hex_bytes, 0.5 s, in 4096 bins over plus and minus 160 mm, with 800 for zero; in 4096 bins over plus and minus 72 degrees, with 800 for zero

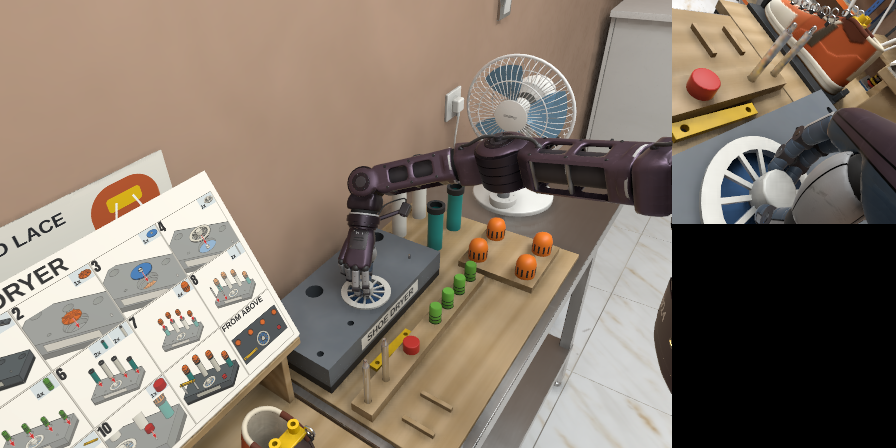R 5 698 784, 1 100 -2, -30 -2 -95, 22, tips 13 23 104, 21 57 104, 5 57 104, -8 34 52, -18 33 47. Base. Camera 794, -4 57 82, 100 8 0

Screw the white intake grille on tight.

7FD7F380180D801C9AEBC80F8297EF7FB7DB7F47F67DF7F080280C7DD7F78077DC800800800
